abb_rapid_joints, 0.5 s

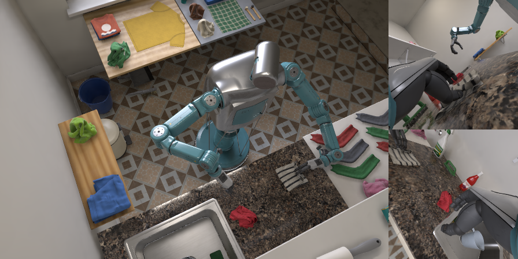R joints 75 79 -50 118 85 -73 17, 455 -337 1103, 0 0 -100, 93 38 0, 51, tips 15 14 124, 21 80 126, 4 80 125. L joints 55 30 -49 54 138 -76 -97, 533 120 940, 0 -73 -69, 0 69 -73, 31, tips 15 -24 124, 21 -71 125, 4 -70 125. Torso joints 320. Base. Camera 683 -643 2539, -35 19 -92, 41 91 3
T_ROB_R: MoveAbsJ [74.8,79.2,-49.7,118.5,85.2,-73.0,16.5], vmax, fine, tool0;
T_ROB_R: g_MoveTo 51.5;
T_ROB_R: Set_thumb [15.1,13.6,124.2];
T_ROB_R: Set_index [20.7,79.9,125.6];
T_ROB_R: Set_middle [4.1,80.2,125.1];
T_ROB_L: MoveAbsJ [55.1,30.4,-48.6,54.3,137.8,-75.9,-96.6], vmax, fine, tool0;
T_ROB_L: g_MoveTo 31.3;
T_ROB_L: Set_thumb [15.1,-24.5,123.9];
T_ROB_L: Set_index [21.3,-71.1,125.3];
T_ROB_L: Set_middle [4.4,-70.5,124.8];
Set_torso [320.2];
Set_base [0.0,0.0,0.0];

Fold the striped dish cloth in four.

T_ROB_R: g_MoveTo 51.7;
T_ROB_R: Set_thumb [15.3,13.3,124.2];
T_ROB_R: Set_index [20.6,80.2,125.6];
T_ROB_L: MoveAbsJ [55.4,31.0,-48.8,55.6,137.3,-75.3,-95.1], vmax, fine, tool0;
T_ROB_L: g_MoveTo 37.0;
T_ROB_L: Set_thumb [15.1,-19.8,124.8];
T_ROB_L: Set_index [21.4,-72.6,124.8];
T_ROB_L: Set_middle [4.2,-72.8,125.0];
Set_base [0.0,-0.1,0.0];
